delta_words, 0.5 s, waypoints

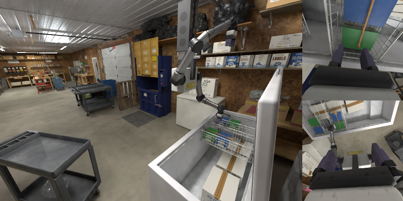R 681 -105 1108, 0 100 0, -73 0 -68, 94. L 884 792 1415, 0 100 0, -73 0 -69, 46. Base. Camera 1072, -1 32 95, 100 4 0

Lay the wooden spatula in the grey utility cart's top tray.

L left 49 down 136 near 21 tipaway 0
